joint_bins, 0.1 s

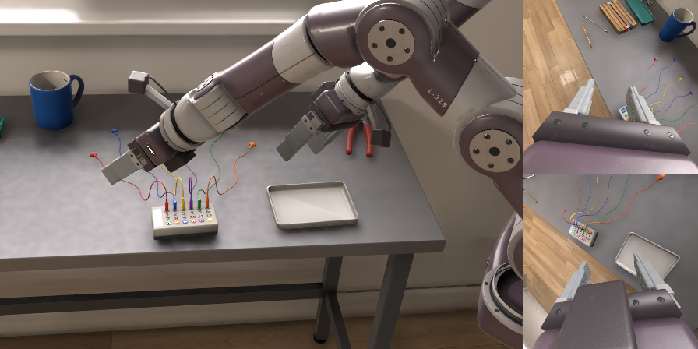R joints -32 32 4 108 -4 4 43, 499 82 152, 46 28 -84, -4 -94 -34, 81. L joints 13 39 5 91 95 -1 80, 652 333 180, 68 18 -71, 18 -98 -8, 58. Torso joints 668. Camera -28 948 872, 45 -65 -61, -79 -61 6

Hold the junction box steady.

126 129 138 120 162 117 76 220 123 139 120 122 155 114 114 157 128
